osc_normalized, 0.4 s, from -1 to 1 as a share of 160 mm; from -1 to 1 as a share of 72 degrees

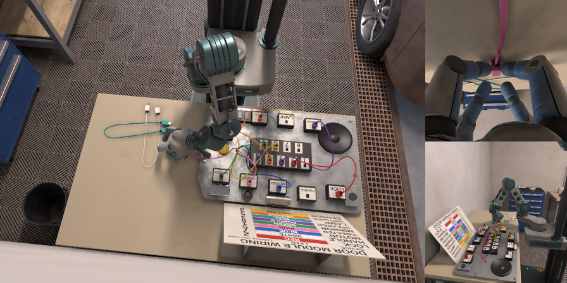R 442 -198 31, -13 -66 -74, 56 -67 49, 27, tips 0 -23 157, 23 0 157, 0 24 157, -23 0 157. Base. Camera 830 6 1074, -38 -3 -93, -11 99 1

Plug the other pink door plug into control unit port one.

[0.007, 0.010, -0.013, 0.000, 0.000, 0.000, 0.73, 0.000, -0.010, 0.011, 0.024, 0.000, 0.017, 0.000, -0.005, 0.016, 0.005, 0.000, 0.016, 0.000, 0.000, 0.000]
